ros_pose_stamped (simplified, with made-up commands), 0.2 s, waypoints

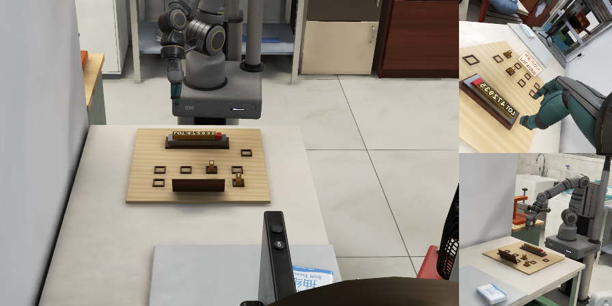R 400 -58 150, 1 0 -100, 100 7 1, 27, tips 13 12 105, 13 67 105, 5 37 62. Camera 1970 111 1000, -84 -1 -55, -3 100 3
pose: {position: {x: 0.4004, y: -0.0583, z: 0.1496}, orientation: {x: 0.684, y: 0.730, z: 0.003, w: 0.001}}
gripper: {position: 0.0270}
thumb: {thumb_x: 0.0130, thumb_y: 0.0122, thumb_z: 0.1046}
index: {index_x: 0.0125, index_y: 0.0665, index_z: 0.1052}
middle: {middle_x: 0.0047, middle_y: 0.0370, middle_z: 0.0624}

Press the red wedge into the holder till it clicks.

finished: true
